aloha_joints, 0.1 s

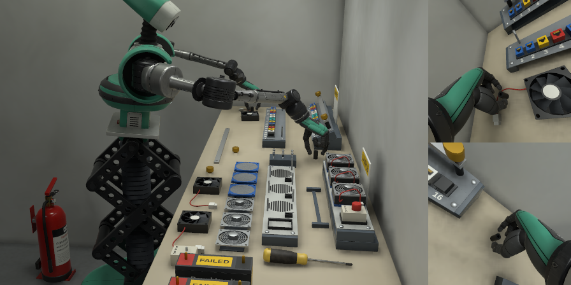R joints 91 45 -98 86 53 -58 67, 634 -223 888, 1 1 -100, 98 -21 1, 17, tips 15 24 124, 15 70 125, 7 43 74, -10 40 66, -21 39 59. L joints 65 87 -74 105 60 -46 41, 502 443 886, 0 1 -100, -98 -18 -1, 15, tips 16 -26 124, 15 -68 125, 6 -44 74, -10 -40 66, -22 -39 59. Torso joints 258. Base. Camera 128 -1985 1509, 7 95 -31, 100 -8 -1
[1.139, 1.513, -1.283, 1.830, 1.043, -0.796, 0.724, 0.15, 0.016, -0.026, 0.124, 0.015, -0.068, 0.125, 0.006, -0.044, 0.074, -0.010, -0.040, 0.066, -0.022, -0.039, 0.059, 1.594, 0.787, -1.719, 1.502, 0.917, -1.016, 1.172, 0.18, 0.015, 0.024, 0.124, 0.015, 0.070, 0.125, 0.007, 0.043, 0.074, -0.010, 0.040, 0.066, -0.021, 0.039, 0.059, 0.258, 0.000, 0.000, 0.000]

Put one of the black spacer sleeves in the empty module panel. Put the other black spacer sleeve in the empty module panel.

[1.138, 1.513, -1.284, 1.830, 1.043, -0.795, 0.724, 0.14, 0.016, -0.028, 0.124, 0.015, -0.065, 0.125, 0.006, -0.044, 0.074, -0.010, -0.040, 0.065, -0.021, -0.039, 0.059, 1.595, 0.787, -1.719, 1.503, 0.917, -1.016, 1.172, 0.17, 0.015, 0.026, 0.124, 0.015, 0.067, 0.125, 0.006, 0.044, 0.074, -0.010, 0.040, 0.066, -0.021, 0.039, 0.059, 0.258, 0.000, 0.000, 0.000]
